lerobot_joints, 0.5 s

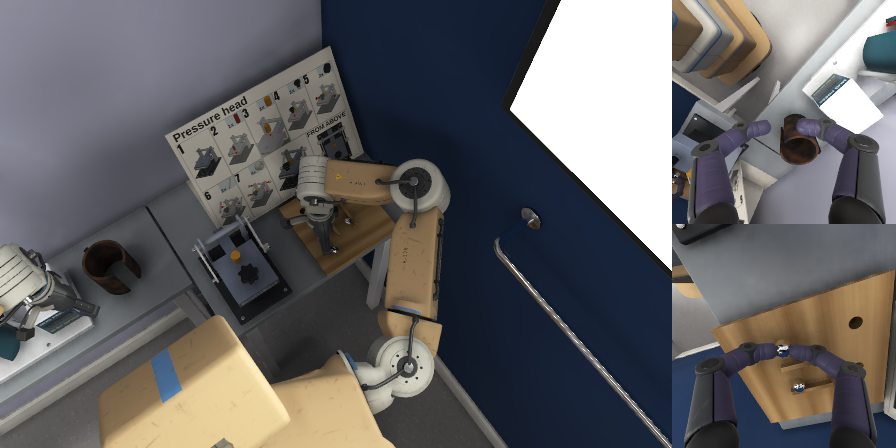R joints 110 38 -119 100 -70 10 161, 410 -305 855, 0 0 -100, 98 -18 0, 11, tips 0 -15 130, 0 13 130. L joints 134 22 -118 98 -75 37 35, 402 215 1023, 0 -1 -100, 59 81 0, 27, tips 0 22 130, 0 -22 131. Torso joints 447. Base. Camera -76 -118 2080, 37 -17 -91, -42 -91 0
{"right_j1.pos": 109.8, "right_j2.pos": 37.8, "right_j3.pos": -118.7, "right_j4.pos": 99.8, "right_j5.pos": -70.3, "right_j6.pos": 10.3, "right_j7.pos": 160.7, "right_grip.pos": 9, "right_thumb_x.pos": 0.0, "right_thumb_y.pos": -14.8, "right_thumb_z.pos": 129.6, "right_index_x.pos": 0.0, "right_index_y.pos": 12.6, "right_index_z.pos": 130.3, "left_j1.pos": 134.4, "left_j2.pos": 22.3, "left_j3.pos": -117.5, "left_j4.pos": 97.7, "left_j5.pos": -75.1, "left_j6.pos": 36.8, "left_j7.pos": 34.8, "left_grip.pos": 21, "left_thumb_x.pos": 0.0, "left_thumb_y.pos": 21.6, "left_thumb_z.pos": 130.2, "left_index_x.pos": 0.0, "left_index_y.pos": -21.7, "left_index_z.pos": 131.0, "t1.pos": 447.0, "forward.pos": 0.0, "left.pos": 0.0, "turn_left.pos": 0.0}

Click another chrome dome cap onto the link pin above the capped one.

{"right_j1.pos": 107.5, "right_j2.pos": 42.7, "right_j3.pos": -112.1, "right_j4.pos": 84.5, "right_j5.pos": -62.8, "right_j6.pos": 31.4, "right_j7.pos": 141.8, "right_grip.pos": 0, "right_thumb_x.pos": 0.0, "right_thumb_y.pos": -1.9, "right_thumb_z.pos": 121.2, "right_index_x.pos": 0.0, "right_index_y.pos": -8.4, "right_index_z.pos": 116.7, "left_j1.pos": 134.4, "left_j2.pos": 22.2, "left_j3.pos": -117.5, "left_j4.pos": 97.7, "left_j5.pos": -75.1, "left_j6.pos": 36.8, "left_j7.pos": 34.8, "left_grip.pos": 21, "left_thumb_x.pos": 0.0, "left_thumb_y.pos": 21.1, "left_thumb_z.pos": 130.2, "left_index_x.pos": 0.0, "left_index_y.pos": -21.1, "left_index_z.pos": 130.9, "t1.pos": 447.1, "forward.pos": 0.0, "left.pos": 0.2, "turn_left.pos": 0.0}
